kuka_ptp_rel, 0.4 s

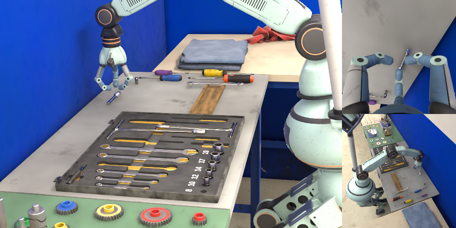R joints 3 44 63 0 62 12, 613 -32 852, 0 0 -100, 97 -26 0, 28, tips 0 -22 132, 19 11 132, -19 11 133. Torso joints 197. Base. Camera -21 1704 1423, 23 -91 -34, -97 -23 -5

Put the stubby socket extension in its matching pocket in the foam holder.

PTP_REL {A1 2.48, A2 6.07, A3 -10.39, A4 1.02, A5 4.80, A6 -12.08}
GRIP(28.3)
